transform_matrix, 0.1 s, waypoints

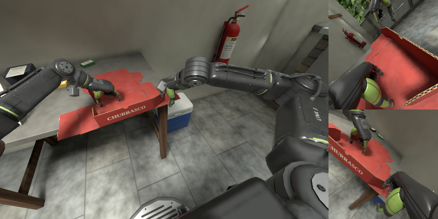R 472 -195 64, 9 2 -100, 98 19 9, 28, tips 15 16 124, 15 76 126, 6 43 74, -10 40 66, -22 39 60. L 609 42 17, 10 0 -100, -10 99 -1, 50, tips 14 -2 125, 14 -90 126, 6 -43 72, -10 -41 63, -21 -39 57. Base. Camera 94 -32 425, 65 -26 -72, -38 -93 0
right matrix: -0.194 0.977 0.090 0.472 0.981 0.193 0.023 -0.195 0.006 0.093 -0.996 0.064; gripper: 0.028; thumb: 0.015 0.016 0.124; index: 0.015 0.076 0.126; middle: 0.006 0.043 0.074; ring: -0.010 0.040 0.066; little: -0.022 0.039 0.060
left matrix: -0.990 -0.100 0.096 0.609 -0.100 0.995 0.004 0.042 -0.096 -0.005 -0.995 0.017; gripper: 0.050; thumb: 0.014 -0.002 0.125; index: 0.014 -0.090 0.126; middle: 0.006 -0.043 0.072; ring: -0.010 -0.041 0.063; little: -0.021 -0.039 0.057
base: 0.000 0.000 0.000

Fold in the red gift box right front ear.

right matrix: 0.092 0.987 0.132 0.504 0.996 -0.092 -0.006 -0.159 0.006 0.132 -0.991 0.067; gripper: 0.029; thumb: 0.015 0.017 0.124; index: 0.015 0.079 0.126; middle: 0.006 0.044 0.074; little: -0.021 0.039 0.060
left matrix: -0.991 -0.101 0.089 0.609 -0.100 0.995 0.013 0.044 -0.089 0.004 -0.996 0.007; gripper: 0.030; thumb: 0.015 -0.014 0.126; index: 0.015 -0.080 0.127; middle: 0.007 -0.043 0.069; ring: -0.010 -0.041 0.060; little: -0.020 -0.039 0.055
base: 0.001 0.000 0.000
